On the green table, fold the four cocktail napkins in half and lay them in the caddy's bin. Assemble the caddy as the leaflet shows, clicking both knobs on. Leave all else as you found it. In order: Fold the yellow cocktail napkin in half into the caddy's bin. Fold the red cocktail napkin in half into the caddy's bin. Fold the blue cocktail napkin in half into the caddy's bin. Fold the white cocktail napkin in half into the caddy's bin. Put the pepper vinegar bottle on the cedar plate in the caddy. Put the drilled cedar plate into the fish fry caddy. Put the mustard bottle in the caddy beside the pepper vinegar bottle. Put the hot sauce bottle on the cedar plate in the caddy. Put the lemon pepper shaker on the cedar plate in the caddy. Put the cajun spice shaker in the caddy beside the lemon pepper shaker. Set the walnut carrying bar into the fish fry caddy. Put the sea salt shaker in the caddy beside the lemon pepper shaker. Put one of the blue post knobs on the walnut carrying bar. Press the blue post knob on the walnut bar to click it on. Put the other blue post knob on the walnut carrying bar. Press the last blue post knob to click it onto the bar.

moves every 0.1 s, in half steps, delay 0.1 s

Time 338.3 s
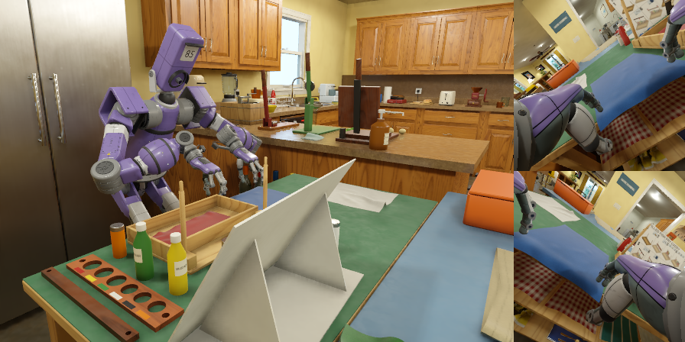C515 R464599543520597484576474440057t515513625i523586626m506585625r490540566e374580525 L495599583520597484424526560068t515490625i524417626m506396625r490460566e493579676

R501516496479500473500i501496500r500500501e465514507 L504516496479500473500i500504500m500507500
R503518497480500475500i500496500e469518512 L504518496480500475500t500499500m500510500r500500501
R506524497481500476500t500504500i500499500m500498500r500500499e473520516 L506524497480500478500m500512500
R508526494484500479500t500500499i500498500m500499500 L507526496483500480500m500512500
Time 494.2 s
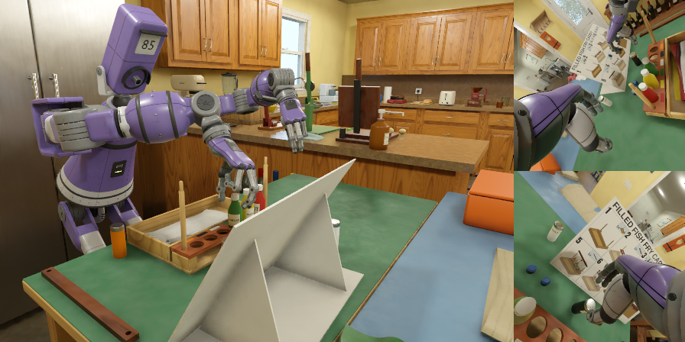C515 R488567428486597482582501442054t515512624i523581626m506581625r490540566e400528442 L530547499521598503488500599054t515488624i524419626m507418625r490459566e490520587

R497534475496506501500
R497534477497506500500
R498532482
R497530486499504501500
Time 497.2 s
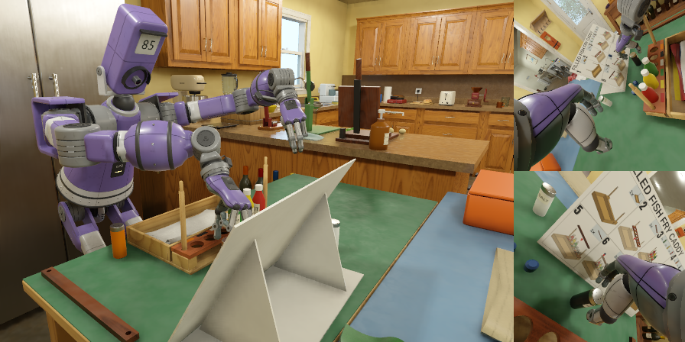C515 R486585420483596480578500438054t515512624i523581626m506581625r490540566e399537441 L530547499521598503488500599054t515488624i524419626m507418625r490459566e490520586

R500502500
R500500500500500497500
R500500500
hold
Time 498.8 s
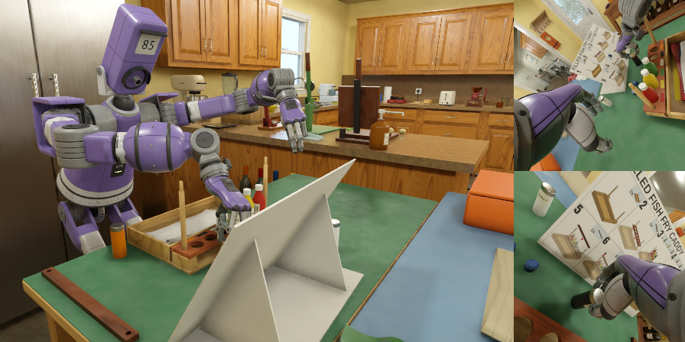C515 R486585420485597480578499438027t515522624i524565626m506565625r490540566e399537441 L530547499521598503488500599054t515488624i524419626m507418625r490459566e490520586

Rt500501500i500498499m500499500
Rt501508499i499495499m500498499r500500499
Rt501517496i499492498m500495497r500500497
Rt501517496i499491498m500494497
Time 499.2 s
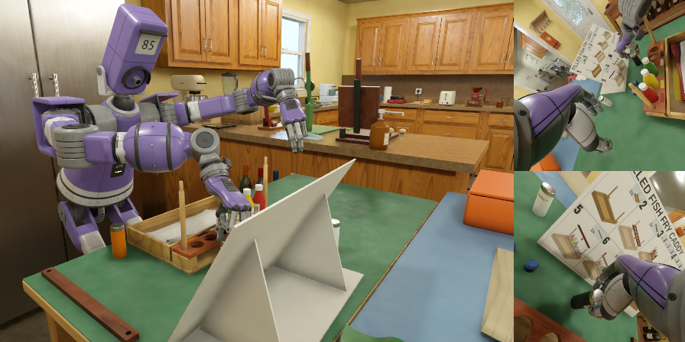C515 R486585420485597480578499438026t515523624i524563626m506564625r490540566e399537441 L530547499521598503488500599054t515488624i524419626m507418625r490459566e490520586

Rt501516496i499490497m500493497r500500497
Rr500500497
Rr500500497
Rr500500497
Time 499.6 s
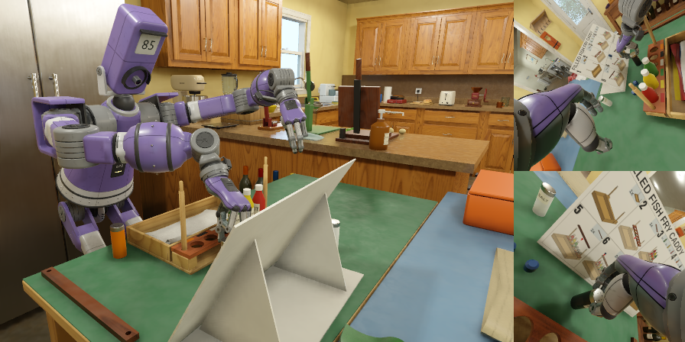C515 R486585420485597480578499438024t515524624i524563626m506564625r490540562e399537441 L530547499521598503488500599054t515488624i524419626m507418625r490459566e490520586

hold
Rr500501497
hold
hold
R500490500r500501499
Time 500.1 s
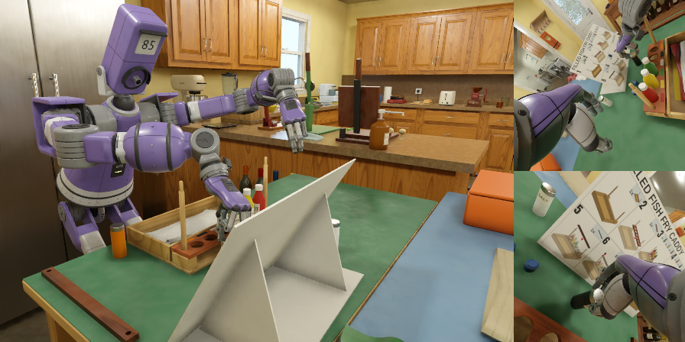C515 R486585420485597480578499438024t515524624i524563626m506564625r490541557e399537441 L530547499521598503488500599054t515488624i524419626m507418625r490459566e490520586

R500480500
R501468501
R500464503500502503500t502516496r500501499
R500456506t502517496i498490497m499492497
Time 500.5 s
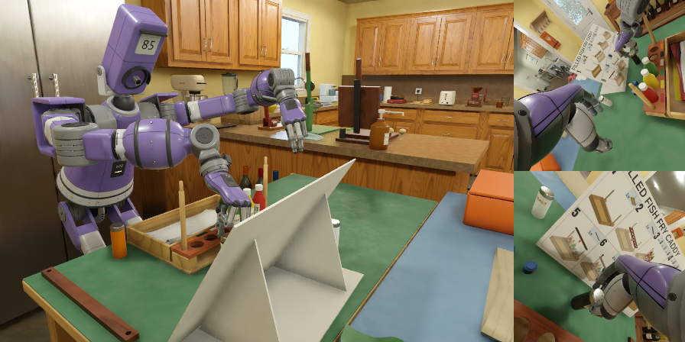C515 R486581420484597480578499438024t515524624i524563626m506564625r490542557e399535441 L530547499521598503488500599054t515488624i524419626m507418625r490459566e490520586

R499448510t503519496i498489497m499491497
R492448517t503521494i498488496m500490496e491468497
R483456526t503522494
R476470538i498487496
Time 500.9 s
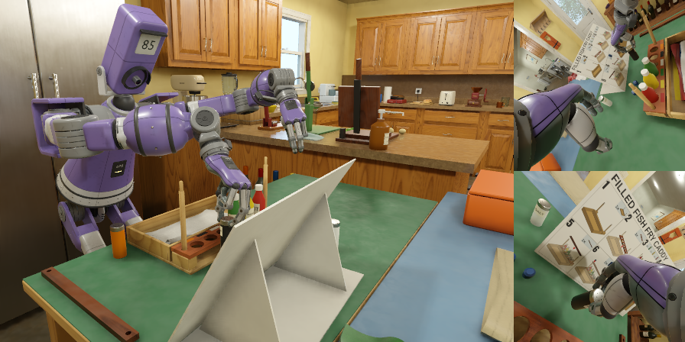C515 R485571423483597480578500437024t516524624i524563626m506563625r490543556e398529441 L530547499521598503488500599054t515488624i524419626m507418625r490459566e490520587

R471484547
R468496547
R469500545
R473506538
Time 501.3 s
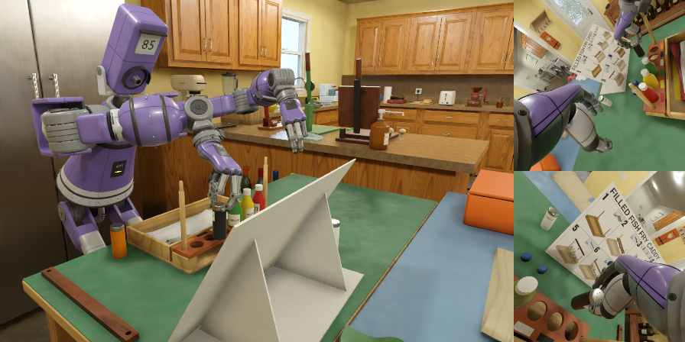C515 R479568432484596479578500437023t516524624i525562626m507563625r490543556e394528438 L530547499521598503488500599054t515488624i524419626m507418625r490459566e490520587

R478510531
R482510524e489496494
R485510518e493498496
R492504511
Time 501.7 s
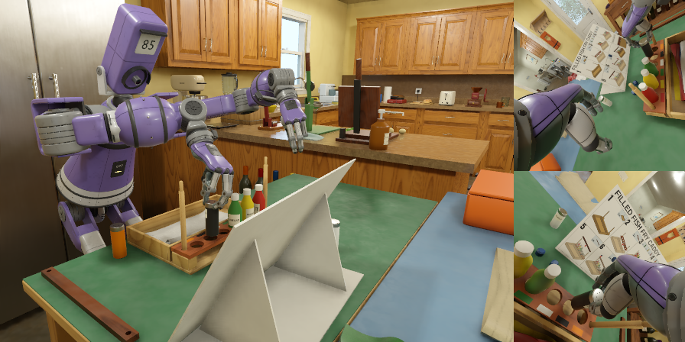C515 R475570438484596480578500437023t516524624i525562626m507563625r490543556e392528437 L530547499521598503488500599054t515488624i524419626m507418625r490459566e490520587

hold
R500498500
hold
hold
hold
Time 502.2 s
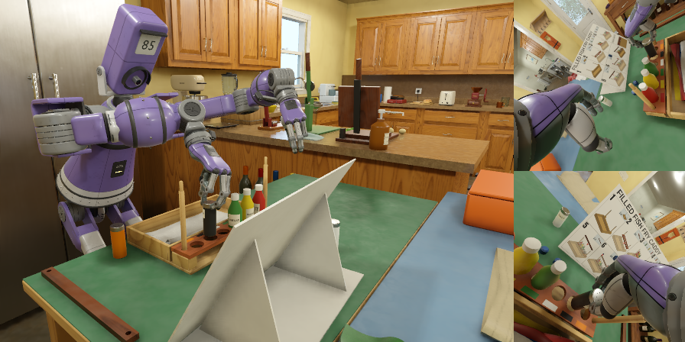C515 R474570439483596480578500437023t516524624i525562626m507563625r490543556e392529437 L530547499521598503488500599054t515488624i524419626m507418625r490459566e490520586

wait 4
R500500500504500499500
R500502500506500497500
R500506500506500497500
R500508500
R500508500
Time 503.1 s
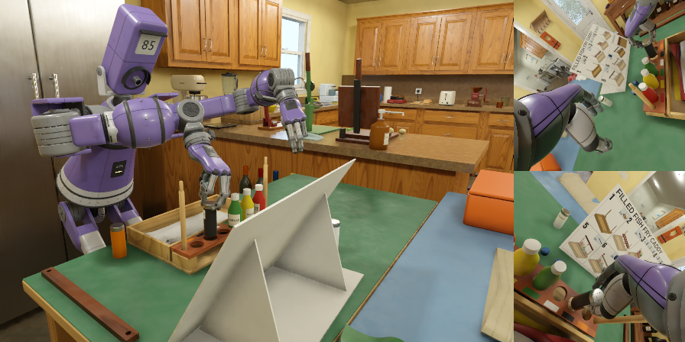C515 R474571439485597483578501437023t516524624i525562626m507563625r490543556e391530437 L530547499521598503488500599054t515488624i524419626m507418625r490459566e491520586

R500508500
R500508500
R500510500
R500510500
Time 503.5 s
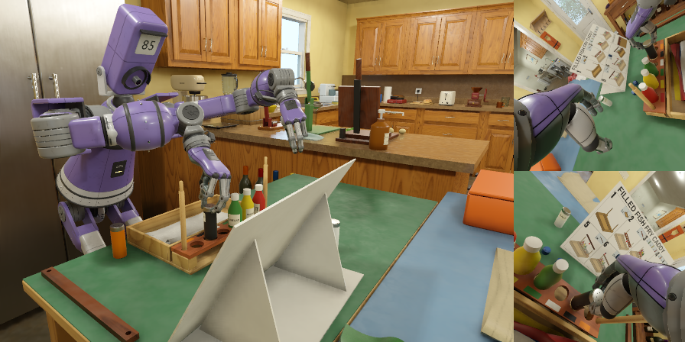C515 R474573439485597483578501437023t516524624i525562626m507563625r490543556e391531436 L530547499521598503488500599054t515488624i524419626m507418625r490459566e490520586

R500512500
R500512500
R500512500
R500510500
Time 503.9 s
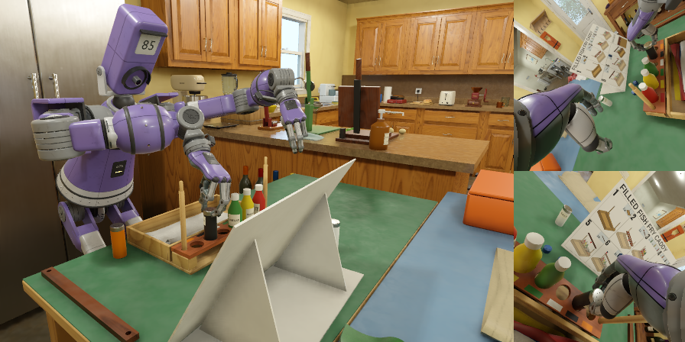C515 R474576439485597483578501437023t516524624i525562626m507563625r490543556e391532436 L530547499521598503488500599054t515488624i524419626m507418625r490459566e490520586

R499512501
R499512501
R500512500
R501510499
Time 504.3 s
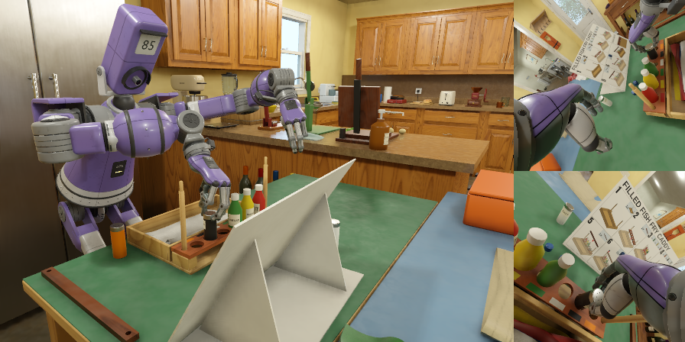C515 R474578439485597483578501437023t516524624i525562626m507563625r490543556e391534436 L530547499521598503488500599054t515488624i524419626m507418625r490459566e490520586

R500512500
R501512501
R500510500
R500508500
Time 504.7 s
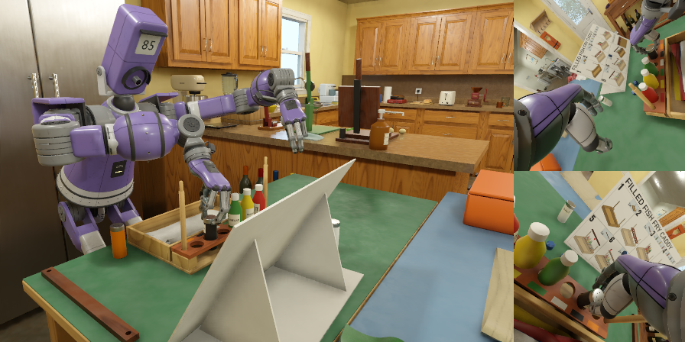C515 R474581439485597483578501437023t516524624i525562626m507563625r490543556e391535436 L530547499521598503488500599054t515488624i524419626m507418625r490459566e490520586

R500508500
R500508500
R500508500
R500508500
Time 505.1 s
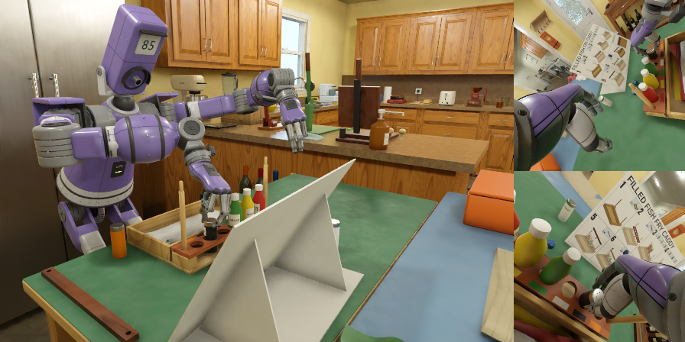C515 R474582439485597483578501437023t516524624i525562626m507563625r490543556e391536436 L530547499521598503488500599054t515488624i524419626m507418625r490459566e490520586

R500506500t503523493m499491497
R500506500
R500500500
hold
